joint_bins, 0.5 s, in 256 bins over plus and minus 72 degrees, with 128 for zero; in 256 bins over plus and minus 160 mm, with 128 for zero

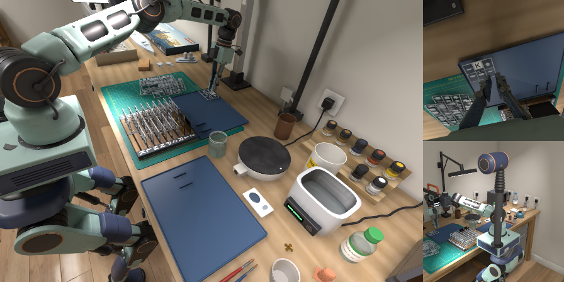R joints -26 73 -37 37 37 90 4, 641 178 860, -22 -1 -98, 0 -100 1, 14. Torso joints 330. Base. Camera 149 -568 1338, 41 61 -68, 85 -52 6

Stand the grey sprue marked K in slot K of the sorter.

128 138 131 115 129 128 136 26 128 128 128 128
